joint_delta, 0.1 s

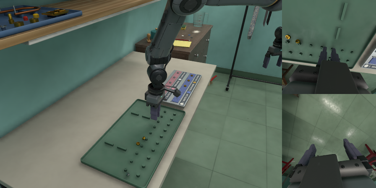R joints 17 1 3 84 -1 -101 -2, 527 -268 76, 0 0 -100, 0 -100 0, 94. L joints 5 96 -60 98 -35 0 144, 220 604 53, 0 0 -100, 77 -64 0, 17. Torso joints 510. Base. Camera -503 835 627, 83 -19 -52, -23 -97 -1

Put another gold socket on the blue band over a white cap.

R500500500500500500500500 L470532447469584555478504 B500500500
